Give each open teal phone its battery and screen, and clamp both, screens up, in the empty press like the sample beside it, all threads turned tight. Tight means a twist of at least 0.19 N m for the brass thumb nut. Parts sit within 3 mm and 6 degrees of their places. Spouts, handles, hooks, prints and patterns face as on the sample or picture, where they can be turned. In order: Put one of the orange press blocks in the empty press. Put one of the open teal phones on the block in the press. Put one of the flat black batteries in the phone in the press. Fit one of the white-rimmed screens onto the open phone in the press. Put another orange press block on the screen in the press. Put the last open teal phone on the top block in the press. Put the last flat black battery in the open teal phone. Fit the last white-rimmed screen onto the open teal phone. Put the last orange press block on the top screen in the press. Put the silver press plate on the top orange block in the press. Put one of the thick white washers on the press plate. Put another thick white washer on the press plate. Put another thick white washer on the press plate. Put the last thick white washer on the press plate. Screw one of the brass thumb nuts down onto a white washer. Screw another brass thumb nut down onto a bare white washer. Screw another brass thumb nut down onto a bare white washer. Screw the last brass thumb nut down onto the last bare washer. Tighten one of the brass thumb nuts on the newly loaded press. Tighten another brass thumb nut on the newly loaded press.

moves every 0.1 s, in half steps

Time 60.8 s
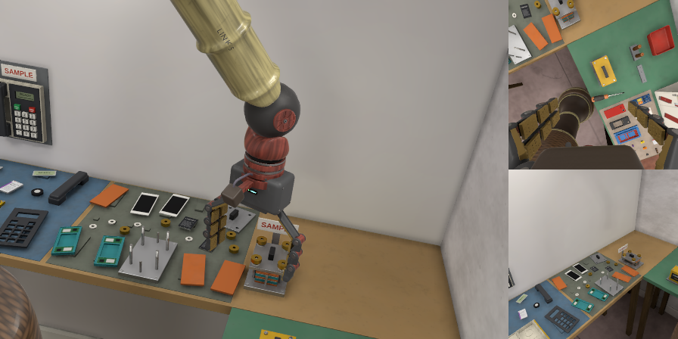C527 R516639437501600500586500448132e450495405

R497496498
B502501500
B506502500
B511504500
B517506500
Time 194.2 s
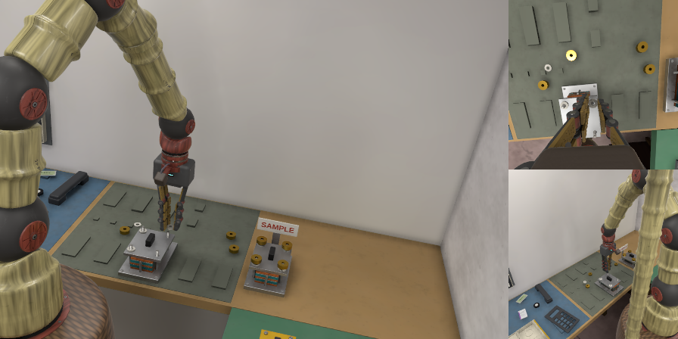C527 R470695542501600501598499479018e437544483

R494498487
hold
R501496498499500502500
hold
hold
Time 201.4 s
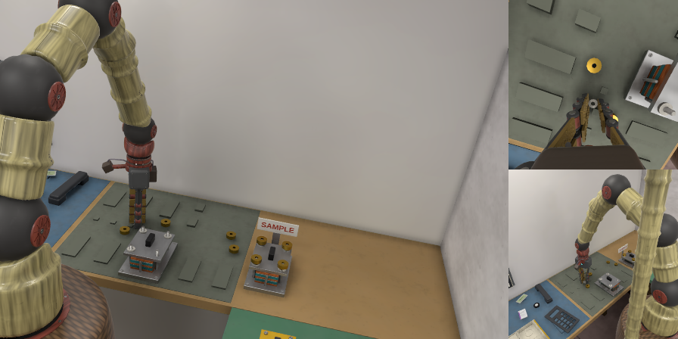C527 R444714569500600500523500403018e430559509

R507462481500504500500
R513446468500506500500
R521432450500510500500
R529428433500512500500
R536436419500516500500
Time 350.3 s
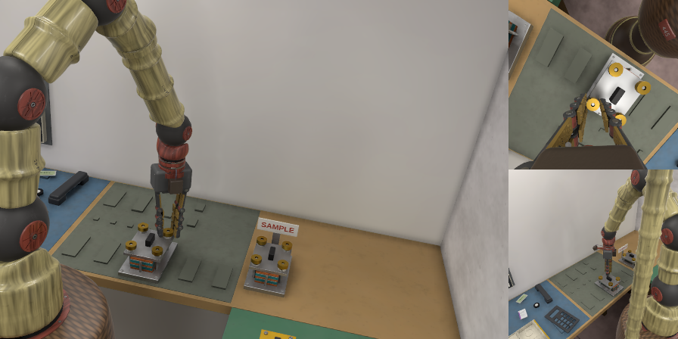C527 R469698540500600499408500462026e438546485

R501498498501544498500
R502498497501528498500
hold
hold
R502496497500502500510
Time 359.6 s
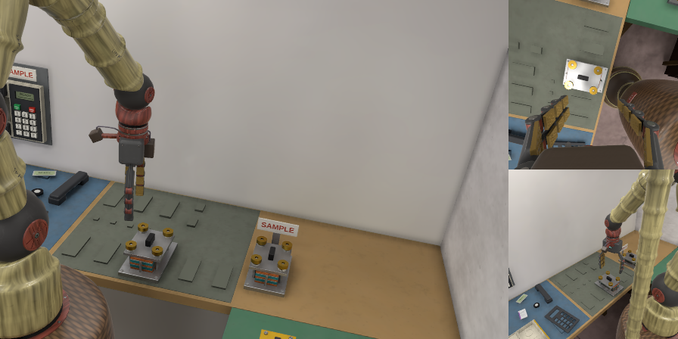C527 R449671523500600500509500400100e418531452

hold
hold
hold
hold
hold
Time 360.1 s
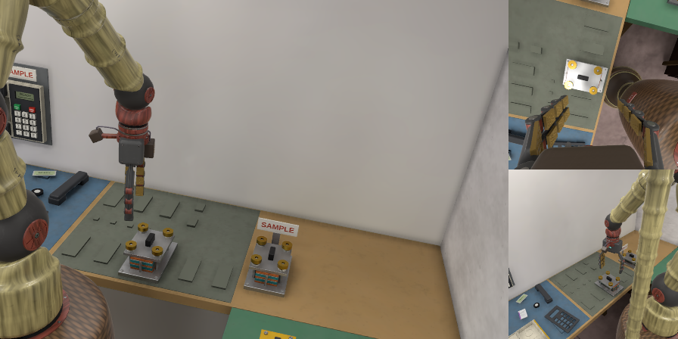C527 R449671523500600500509500400100e418531452

hold
hold
hold
hold
hold
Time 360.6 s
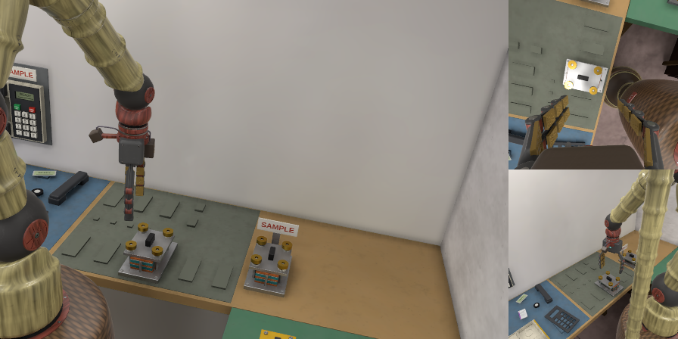C527 R449671523500600500509500400100e418531452

done
